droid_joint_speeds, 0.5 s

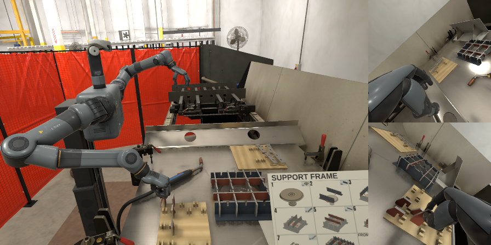R joints -66 56 20 144 26 -42 42, 310 -420 144, 1 -1 -100, 98 -19 1, 0, tips 24 44 120, 25 62 126, 6 44 74, -13 40 66. L joints 74 101 -44 126 103 -69 28, 515 240 485, 0 -1 -100, -92 39 0, 45, tips 17 -16 123, 26 -78 125, 6 -77 125, -15 -78 121. Torso joints 866. Base. Camera 315 -1128 714, 14 93 -34, 98 -17 -5

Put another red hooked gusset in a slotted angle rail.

[0.50, 0.29, -0.01, -0.10, 0.27, -0.34, 0.13, 1.00, 0.000, 0.000, 0.000, 0.000, 0.000, 0.000, 0.000, 0.000, 0.000, 0.000, 0.000, 0.000, 0.00, 0.00, 0.00, -0.01, 0.00, 0.00, 0.00, 0.53, 0.000, 0.000, 0.000, 0.000, 0.000, 0.000, 0.000, 0.000, 0.000, 0.000, 0.000, 0.000, -0.001, 0.000, 0.000, 0.000]
